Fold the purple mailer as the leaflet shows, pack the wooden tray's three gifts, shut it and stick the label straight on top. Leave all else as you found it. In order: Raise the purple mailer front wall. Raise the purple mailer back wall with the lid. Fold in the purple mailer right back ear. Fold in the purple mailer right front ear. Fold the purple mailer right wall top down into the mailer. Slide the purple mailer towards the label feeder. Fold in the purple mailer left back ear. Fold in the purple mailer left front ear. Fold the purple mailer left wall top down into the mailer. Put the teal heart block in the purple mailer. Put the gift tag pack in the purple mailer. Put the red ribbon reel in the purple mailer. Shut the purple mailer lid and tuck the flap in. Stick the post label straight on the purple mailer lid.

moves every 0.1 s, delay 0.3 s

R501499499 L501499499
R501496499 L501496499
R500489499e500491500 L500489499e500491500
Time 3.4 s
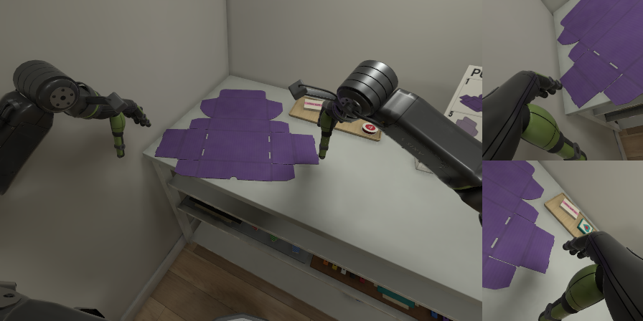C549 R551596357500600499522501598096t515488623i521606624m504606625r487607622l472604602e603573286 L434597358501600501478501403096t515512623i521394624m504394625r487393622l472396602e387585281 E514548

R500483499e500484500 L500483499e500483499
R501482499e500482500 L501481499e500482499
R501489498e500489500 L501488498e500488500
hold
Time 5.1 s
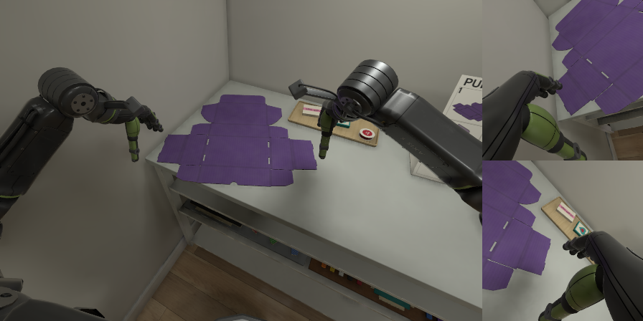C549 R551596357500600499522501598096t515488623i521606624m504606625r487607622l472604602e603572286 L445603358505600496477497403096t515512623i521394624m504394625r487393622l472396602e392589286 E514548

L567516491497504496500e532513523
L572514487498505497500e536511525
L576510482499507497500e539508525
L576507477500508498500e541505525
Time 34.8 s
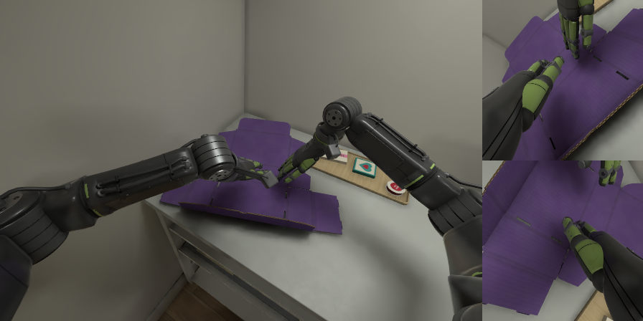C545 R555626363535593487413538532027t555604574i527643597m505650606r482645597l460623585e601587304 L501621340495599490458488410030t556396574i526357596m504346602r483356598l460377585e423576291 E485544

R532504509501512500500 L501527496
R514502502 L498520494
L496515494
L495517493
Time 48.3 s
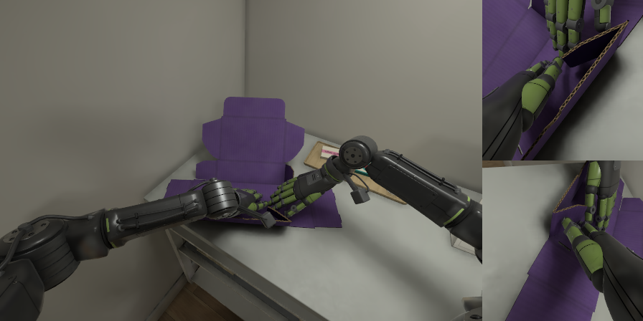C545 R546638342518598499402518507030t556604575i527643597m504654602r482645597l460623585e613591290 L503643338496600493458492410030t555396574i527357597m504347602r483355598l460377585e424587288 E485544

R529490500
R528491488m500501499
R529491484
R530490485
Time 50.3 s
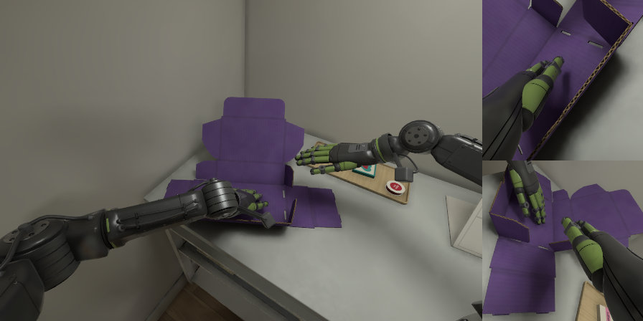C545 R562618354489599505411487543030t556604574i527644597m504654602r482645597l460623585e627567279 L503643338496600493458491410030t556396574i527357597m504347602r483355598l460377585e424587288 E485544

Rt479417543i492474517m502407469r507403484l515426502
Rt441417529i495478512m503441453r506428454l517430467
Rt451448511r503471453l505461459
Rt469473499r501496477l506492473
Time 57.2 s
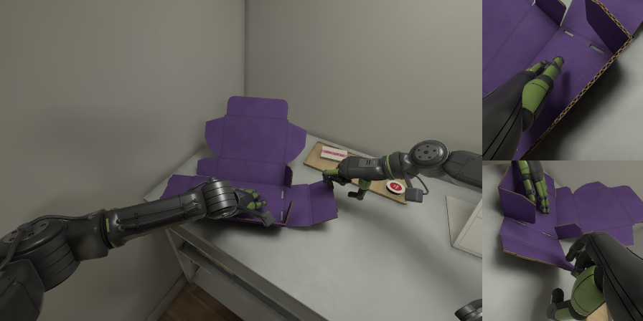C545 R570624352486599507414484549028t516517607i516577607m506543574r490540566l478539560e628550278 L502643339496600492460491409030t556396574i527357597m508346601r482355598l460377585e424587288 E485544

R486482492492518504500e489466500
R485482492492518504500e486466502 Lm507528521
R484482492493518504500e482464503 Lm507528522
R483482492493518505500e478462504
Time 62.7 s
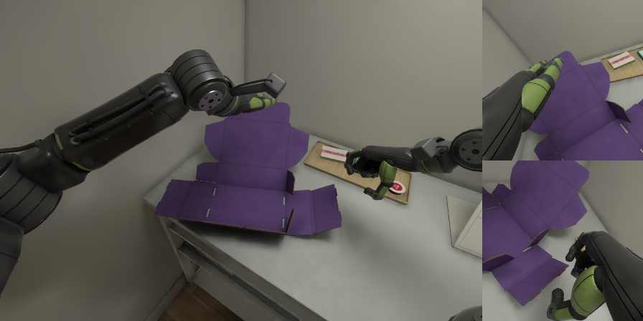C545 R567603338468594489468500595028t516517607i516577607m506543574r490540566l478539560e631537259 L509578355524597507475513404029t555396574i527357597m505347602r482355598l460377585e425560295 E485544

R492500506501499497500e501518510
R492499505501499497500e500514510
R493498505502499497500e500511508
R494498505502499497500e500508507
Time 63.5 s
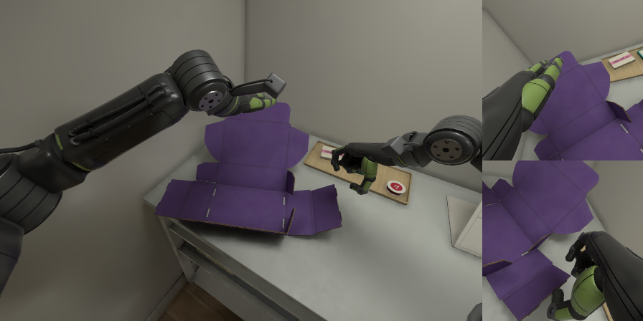C545 R562605343476597490464501593028t516517607i516577607m506543574r490540566l478539560e631551267 L509578355524597507475513404029t555396574i527357597m505347602r482355598l460377585e425560295 E485544

R499499499
hold
hold
hold
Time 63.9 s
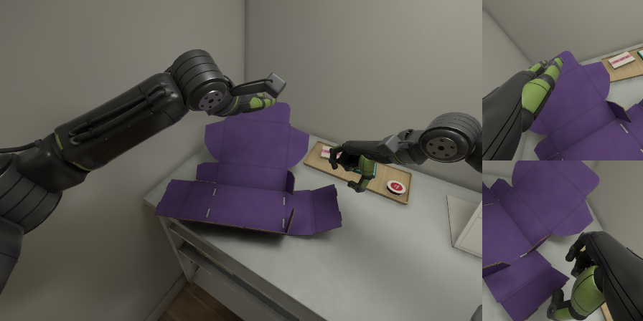C545 R561604344477597491464500593028t516517607i516577607m506543574r490540566l478539560e631551267 L509578355524597507475513404029t555396574i527357597m505347602r482355598l460377585e425560295 E485544

hold
R499498497
hold
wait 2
R498498499 L498499499
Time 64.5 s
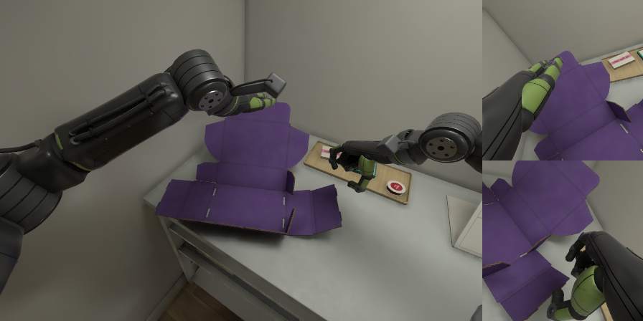C545 R561604343477597491464500593028t516517607i516577607m506543574r490540566l478539560e631551267 L509578355524597507475513404029t555396574i527357597m505347602r482355598l460377585e425560295 E485544

R497498500 L496499499 B500500498
R495499501500499500500 L494498499500499500500 B499499496
R493499502 L492498499 B499498494
R491499502500498500500 L491498499501498500500 B499498492
R489498503 L489499500 B499498490
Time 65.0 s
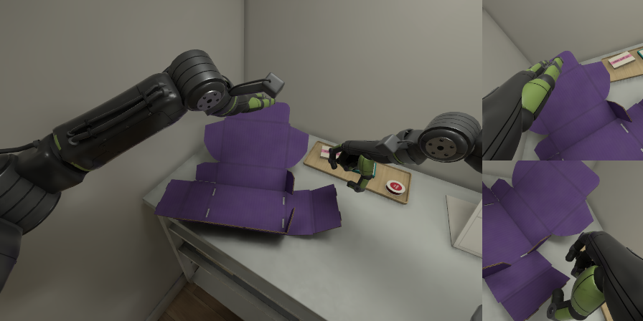C545 R560604344477597491463500593028t516517607i516577607m506543574r490540566l478539560e631551268 L507578355524597507476513404029t555396574i527357597m505347602r482355598l460377585e425560295 E485544

R487498504501498500500 L486500500500498500500 B498497489
R485498505501497500500 L483499500500497500500 B498497488
R483499505500497500500 L483499499500497500500 B498496486
R482499506500497500500 L481499499500497500500 B497496484
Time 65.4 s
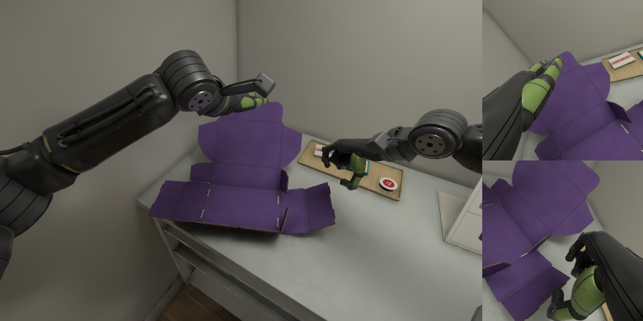C545 R556604345477597490461500592028t516517607i516577607m506543574r490540566l478539560e630553273 L503578356524597509479514403029t555396574i527357597m505347602r482355598l460377585e421561293 E485544

R480499506500497500500 L479499500500497500500 B497496483
R479499506500496500500 L477498499500496500500 B497496482
R476498506500496500500 L475499498500496500500 B497495480
R476498506500496499500 L475499498500496500500 B497494479
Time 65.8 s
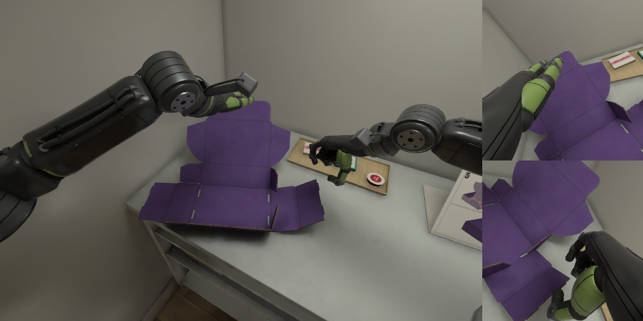C545 R548604348478597489457500590028t516517607i516577607m506543574r490540566l478539560e627557280 L494578356523597510483514402029t555396574i527357597m505347602r482355598l460377585e416562291 E485544

R475498507501496500500 L475499498500496500500e483498491 B497494479
R474499507501496500500 L474499498500496500500 B496495478
R473499505500496500500 L472499497500496500500 B496495477
R472498504500495500500 L471499495500495500500 B496494477
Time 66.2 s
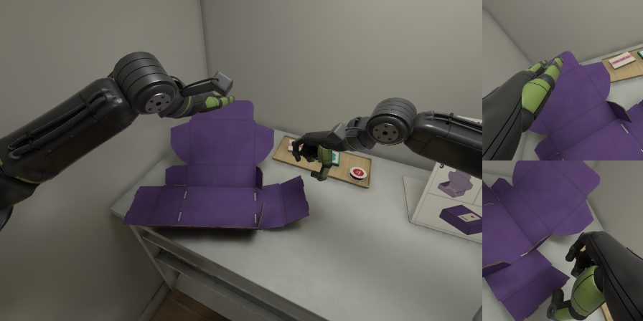C545 R538604351479597487451500587028t516517607i516577607m506543574r490540566l478539560e622561290 L484578355523597511489514402029t555396574i527357597m505347602r482355598l460377585e409562287 E485544

R472498505501495500500 L472499496500495500500 B496494477
R472499505500496500500 L473499496500495500500 B496494476
R472499504500496500500e482503520 L472499495500496501500 B496494476
R471499504500495500500 L471499494500496501500 B496494476
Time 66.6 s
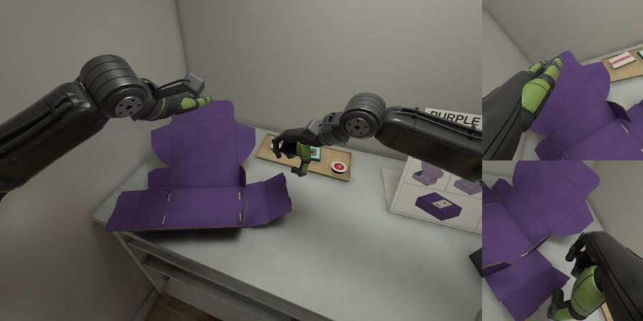C545 R526604354480597486445500583028t516517607i516577607m506543574r490540566l478539560e615564300 L472578354522597513497514401029t555396574i527357597m505347602r482355598l460377585e401563282 E485544

R472499503500495500500 L472499493499495500500 B497494477
R472499502501496500500 L473499493499495500500 B497494477
R473499503501496500500 L474499494500496500500 B496495478
R474499502500496500500 L474499493500496500500 B496495478
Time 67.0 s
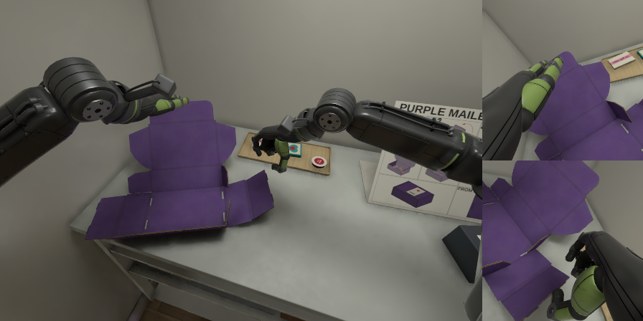C545 R513604356481597484439501579028t516517607i516577607m506543574r490540566l478539560e606566309 L460578352520597514503514401029t555396574i527357597m505347602r482355598l460377585e394563276 E485544

R474498500500496500500 L475498492500496500500e486498485 B497495479
R476498500500496500500 L477498493500496500500e488498486 B497495480
R478499500500496500500 L479499494500496500500e489498487 B497495481
R479499500501496500500 L480500493500496500500e490501487 B497495482
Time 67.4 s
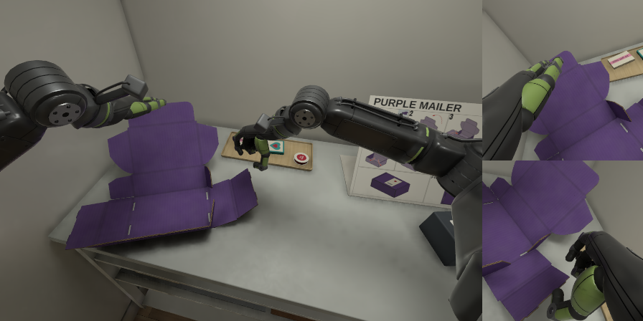C545 R502604357482597483434501575028t516517607i516577607m506543574r490540566l478539560e597568315 L448578350520597515510513401029t555396574i527357597m505347602r482355598l460377585e388563269 E485544

R481500499500497500500 L482499493500497500500e491501488 B497496484
R482498499500497501500 L483498494500498500500 B498497485
R484499498 L485499494500498500500 B498497487
R486498500501498500500 L487499495500497500500 B498497488
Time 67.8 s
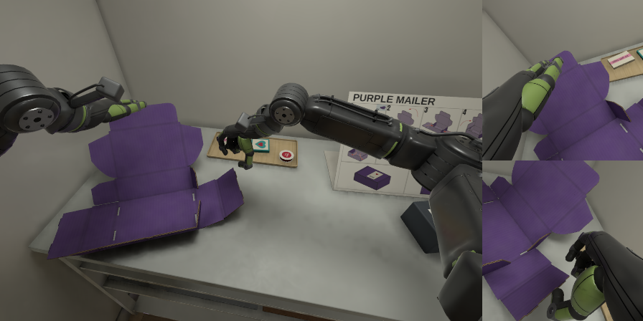C545 R493604357483597482430501571028t516517607i516577607m506543574r490540566l478539560e589569319 L440578347519597516515514402029t555396574i527357597m505347602r482355598l460377585e384563263 E485544

R489499499501498500500 L490499495 B498497490
R491499499 L492499495500499500500 B499498492
R493499499500499500500 L494499496500499500500 B499498494
R495499499 L495499497500499500500 B499499496
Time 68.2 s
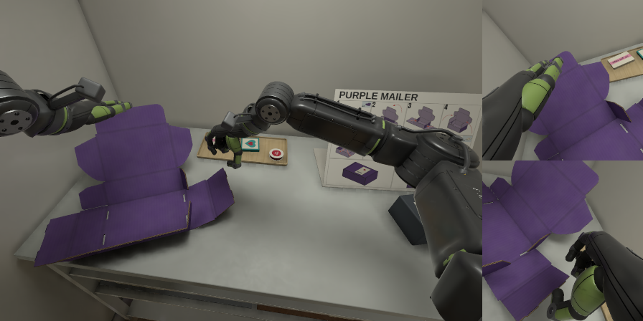C545 R487604357484597482427500569028t516517607i516577607m506543574r490540566l478539560e584569322 L434578345518597517519513403029t555396574i527357597m505347602r482355598l460377585e382563259 E485544

R497499499500499500500 B500500497
hold
hold
hold
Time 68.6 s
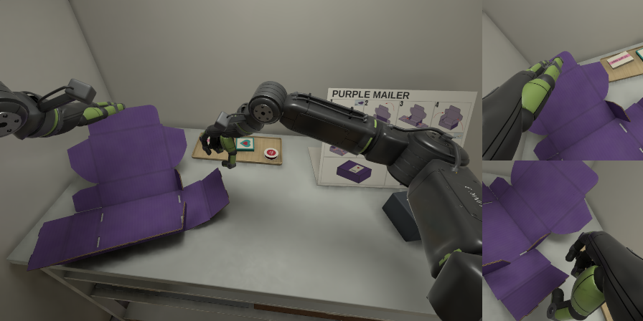C545 R484604357484597482426501568028t516517607i516577607m506543574r490540566l478539560e581569323 L432578344518597517520513403029t555396574i527357597m505347602r482355598l460377585e380563258 E485544

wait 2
R500498499
Re499503501 L500498499e501503502
Re498506502 Le501506503
Re498508502 Le502508505
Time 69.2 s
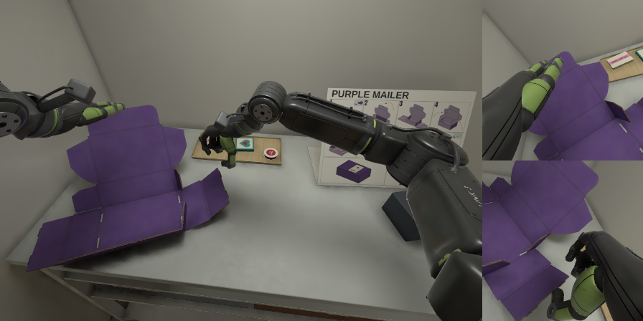C545 R484604357484597482426501568028t516517607i516577607m506543574r490540566l478539560e581569323 L432578344518597517520513403029t555396574i527357597m505347602r482355598l460377585e380563258 E485544

Re498508502 Le502508505
R501498499e498509502 Le503509505
Re498510502 Le503509505
Re497509502 Le503508505
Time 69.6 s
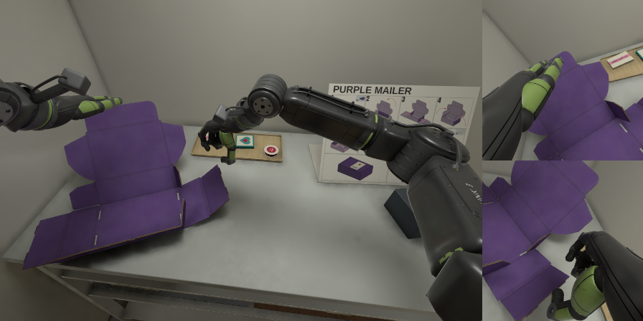C545 R484599357484597482426500568028t516517607i516577607m506543574r490540566l478539560e581567323 L432573344518597517520513403029t555396574i527357597m505347602r482355598l460377585e381561259 E485544

Re498507501 L500500500e502507504
R500499499e498504501 Le502504503
R500500499
hold
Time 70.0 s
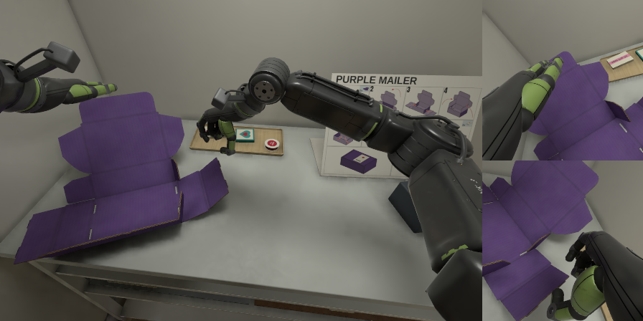C545 R484592357484597482426501568028t516517607i516577607m506543574r490540566l478539560e580564324 L432566344518597517520513403029t555396574i527357597m505347602r482355598l460377585e382558261 E485544

hold
hold
hold
E514498
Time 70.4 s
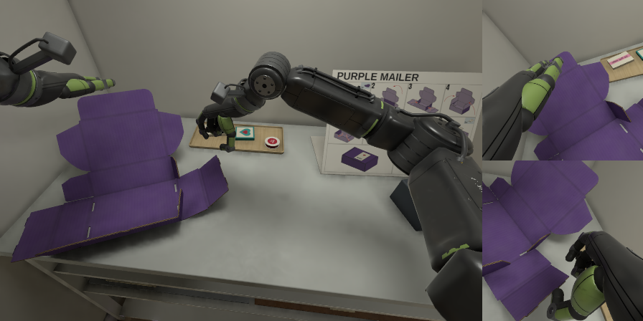C545 R484591357484597482426501568028t516517607i516577607m506543574r490540566l478539560e580563324 L432565344518597517520513403029t555396574i527357597m505347602r482355598l460377585e382557261 E485544

E542494
E574490
E597487
E602487
E585489
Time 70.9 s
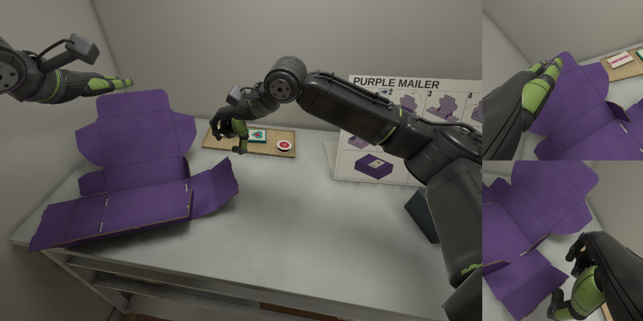C544 R503591358482597484437501578028t516517607i516577607m506543574r490540566l478539560e593564312 L449565353520597514506513401029t555396574i527357597m505347602r482355598l460377585e388557278 E493542

E553493
hold
L500499498
hold
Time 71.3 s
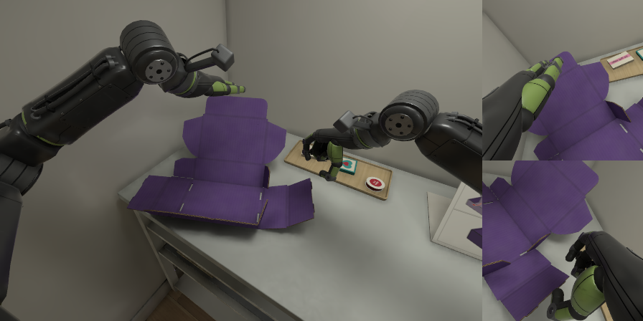C541 R550592348477597492470501596028t516517607i516577607m506543574r490540566l478539560e617565272 L499566364524597506468513406029t555396574i527357597m505347602r482355598l460377585e414558317 E515540

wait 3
Ri500500501
Rt501498504i500504506m500500505
Rt502490513i502513515m499504523
Rt500480516i505522515m498527543
Rt498476510i504522508m499551543
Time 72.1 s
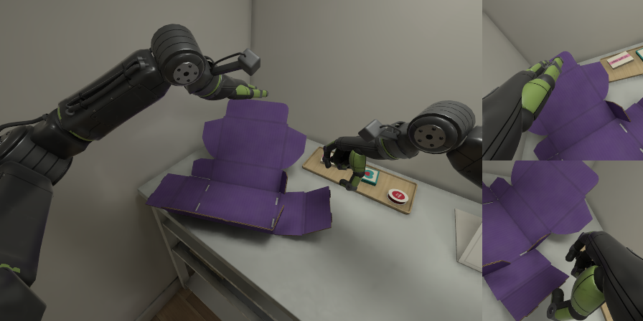C540 R554592347477597493473501596029t516517607i516578608m506543574r490540566l478539560e618565268 L503566364524597505465513407029t555396574i527357597m505347602r482355598l460377585e417558320 E517539

Rt500482503i506510502m501556524
Rt499492500i504503500m502532505
Rt499497499i502501500m501515499
hold
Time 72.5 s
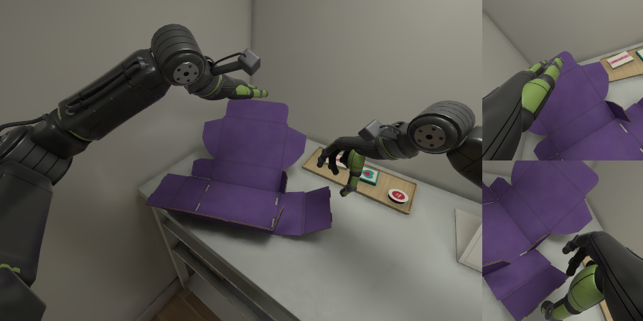C540 R554592347477597493473501596084t516493624i520604624m504581624r490540566l478539560e618565268 L503566364524597505465513407029t555396574i527357597m505347602r482355598l460377585e417558320 E517539

Rt499500500i500502499 Lt501500500
Lt513510505i499505506m500503503r500501500
Lt523535522i497514514m499514512r501506506l501501502
Lt511565539i495529523m499525518r503517514l504504505
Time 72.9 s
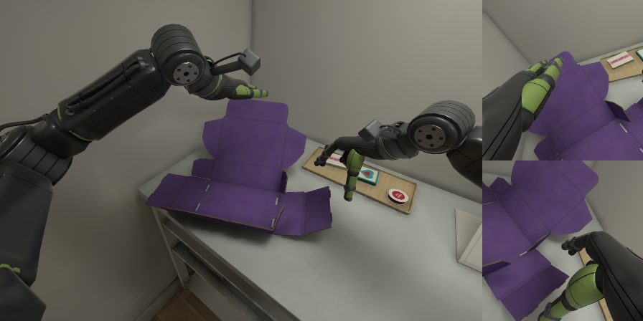C540 R554592347477597493473501596096t516487623i523606624m506605625r490540566l478539560e618565268 L503566364524597505465513407030t555396574i527357597m505347602r482355598l460377585e417558320 E517539

Lt474585544i496529519m499536517r504525518l507510510
Lt444579527m500532510r504529516l510516514
Lt451547510i499510505m500519504r502519509
Lt474526498r501511504
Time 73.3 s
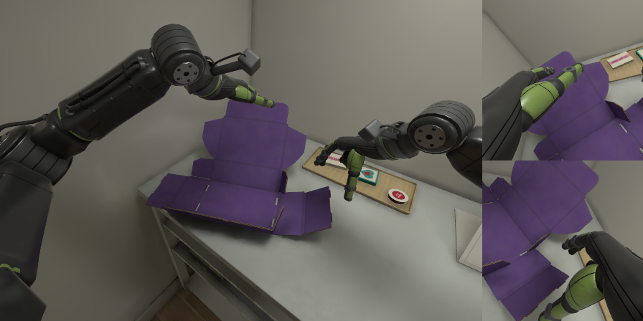C540 R554592347477597493473501596096t515488623i523606624m506606625r490540566l478539560e618565268 L503566364524597505465513407057t575445606i523378617m504368618r485368609l463380589e417558320 E517539

Lt492511497l501503502
R495499500500499499500 L501499503t493497499i500505501m500506500r500507501l501504503
R476502505501496497500 L504499516500499500500t494492501i500505501
R457505510503493495500 L507500529500498499500m500506500r500505500
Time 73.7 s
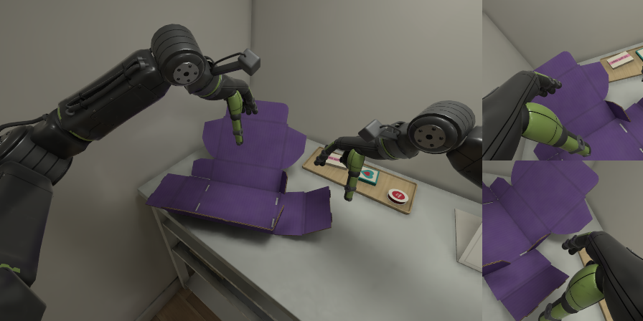C540 R554592347477597493473501596096t515488623i523606624m506606625r490540566l478539560e618565268 L503566364524597505465513407096t521509624i521395624m504393625r487392621l471395602e417558320 E517539

R448506512503492494500 L508501536500497499500i500499499m500506500r500504500
R447506511503493493500 L508501536500497499500t500499500r500504500l500502501
R449505510503493493500 L508500534500497499500r500503500
R449505510503492494500e461494527 L509499534501497500500
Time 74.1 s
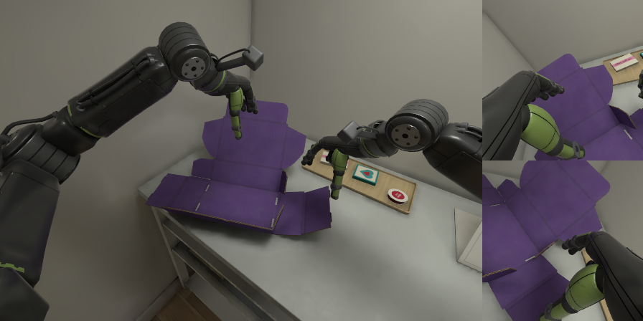C540 R541594350482598494466500594096t515488623i523606624m506606625r490540566l478539560e609565278 L505566373525597505467513406086t515503625i521404627m504400625r487399622l472398604e422559322 E517539

R449505511504492494500e458494525 L509499535501497500500t500498500i500493498m500501500l501503501
R451508510504492494500e458496521 L509500535501497499500t500491501i500497499m500503500
R459519508503494495500 L509499534501497499500t500501500i500497499m500500501l500499500
R471532506502496497500 L509500534501497500500l500500501
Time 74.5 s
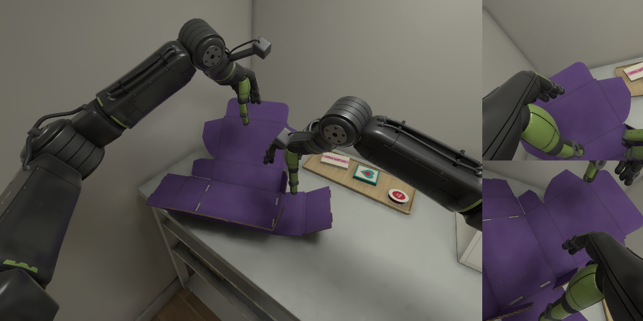C541 R516597355494600497454500589096t515488623i523606624m506606625r490540566l478539560e591562290 L509566391525597505472513405083t515502625i521404627m504404625r488403622l472401605e433557326 E517539

R486543502501497499500 L510504533501497500500
R497546500501499500500 L510509531
R501540499 L508515526
R500531498 L506521519i500493498
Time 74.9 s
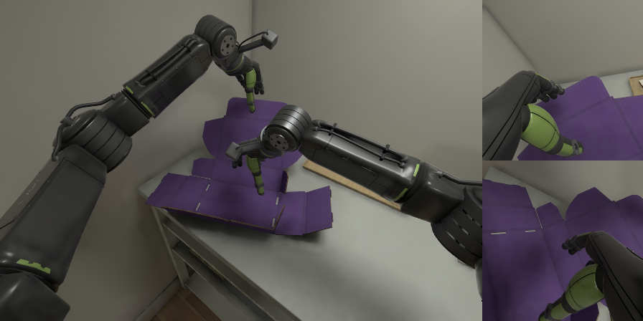C541 R503608358500600499448501585096t515488623i523606624m506606625r490540566l478539560e579567294 L512567405526596506475513404082t515502625i520405627m504404626r488403622l472402606e447554327 E517539

R500522498 L503523509t500491501i500496499m500502500
R500515499 L500522502t501481501i500502500m500505499
R500511499 L500521499t501476500i500508501m500506499
R501509499 L501520498t500509499i501496498m500498500e497510500
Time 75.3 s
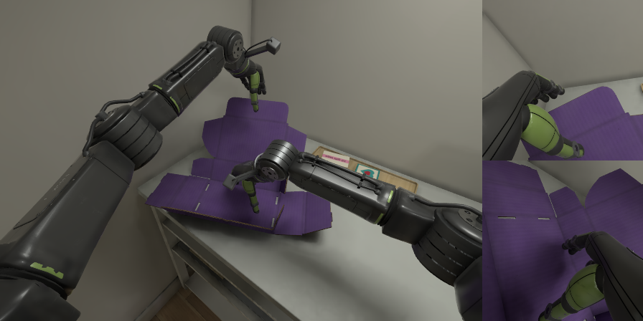C541 R502624358500600500448500585096t515488623i523606624m506606625r490540566l478539560e578576292 L515575416526596507476513404084t515502625i520403627m504404626r488403622l473405607e456555327 E517539

R502508498m501501500 L501512498i501491497
Rm501502501 Li501492497
Li500494497
Lm500499500l499498499
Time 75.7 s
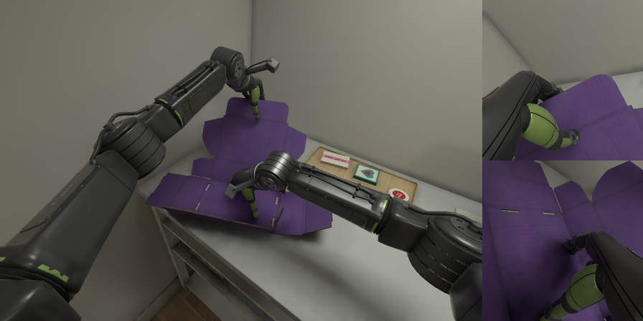C540 R502628359499600502448498585096t515488623i523606624m506605625r490540566l478539560e578577292 L515584416526596508477514404069t515492626i521408628m504406625r488403622l473405607e454559328 E517539

Li500497498
Rm500503501 Li500501500l499497499
hold
L500498499i500502500
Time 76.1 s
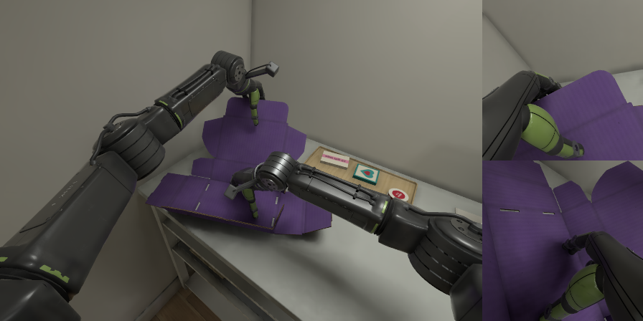C540 R502628359499600502448498585096t515488623i523606624m506605625r490540566l478539560e578577292 L515585417526596508477514404084t515502625i521402625m504404625r488403622l473404607e454559328 E517539

Ll501500500
Rm501504500 Ll500501500
L500499500
Li500502500m500501500r500501500l500499499
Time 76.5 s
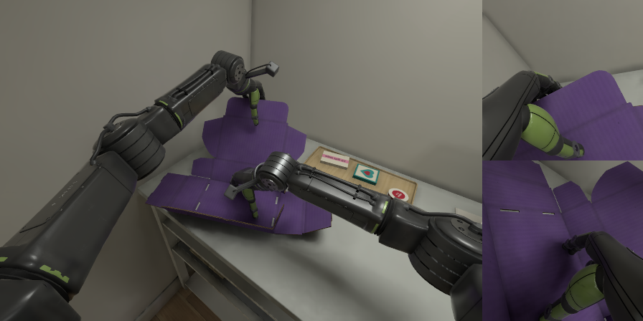C540 R502628359499600502448497585096t515488623i523606624m506605625r490540566l478539560e578578292 L515584417526596508477514404084t515502625i521404625m504404625r488403622l472401605e454559328 E517539

Rm501505500 L498494490t500496500i500505500m500505500r500505500l500507503
L494487474i500505500l500515504
Rm500505500 L490485465i500505500m500505500r500505500
L490490462t500497500i500506500m500505500r500505500l500505502
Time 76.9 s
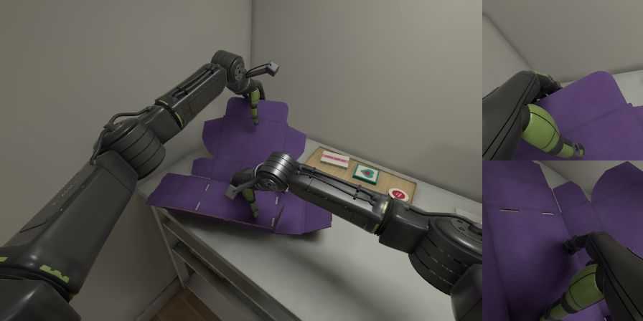C540 R502628359499600502448497585096t515488623i523606624m507605625r490540566l478539560e578578292 L515584416526596508477514404082t515502625i521405625m504404625r488403622l472402605e452559328 E517539

L491491465t500497500i500505500m500505500r500505500
Rm500506500 L493487470t500497500i500505500m500505500r500505500l500499500e477497496
L494482472t500497500i500505500m500505500r500505500
R501507498 L494482472499500499500t500497500i500505500m500505500r500505500
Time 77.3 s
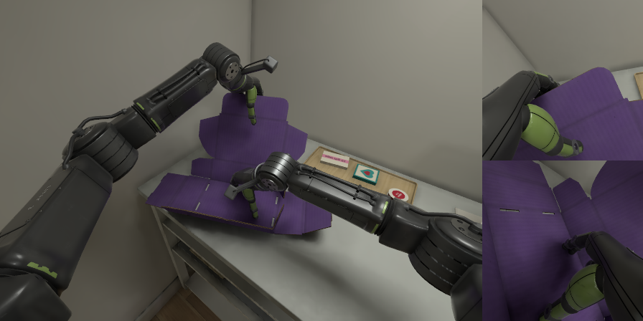C540 R502628359499600502448497585096t515488623i523606624m506605625r490540566l478539560e578578293 L512578402526596508476515404070t515497625i521413625m504411625r488411622l472413609e437562327 E517539

L493484471t500497500i500505500m500505500r500505500
L493486470t500497500i500505500m500505500r500505500
Rm500501500 L493488469t500496500i500505500m500505500r500505500
L493491469t500496500i500505500m500505500r500505500
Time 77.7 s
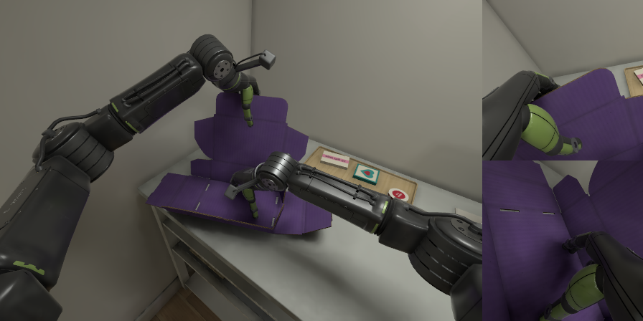C540 R502628359499600502448498585096t515488623i523606624m506609625r490540566l478539560e578578292 L509571389527596508477514404060t515494625i521419625m504418626r488417622l473412609e429560325 E517539

L492493469t500496500i500505500m500505500r500505500
Rm500500501 L492495469t500496500i500505500m500505500r500505500e484496494
Rm501499501e498498501 L495500478t500496500i500505500m500505500r500505500
L499505491500500500500t500495500i500499500m500506500r500505500
